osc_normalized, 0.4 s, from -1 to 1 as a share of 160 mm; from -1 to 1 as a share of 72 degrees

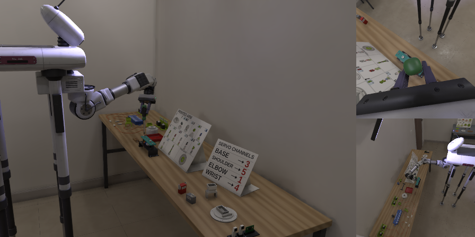R 673 295 247, -39 -45 -80, -75 66 0, 33. Base. Camera 23 -1538 741, 43 87 -27, 90 -43 3

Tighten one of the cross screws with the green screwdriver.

[-0.011, 0.007, -0.039, 0.000, 0.000, 0.000, 0.99, 0.000, 0.000, 0.000]
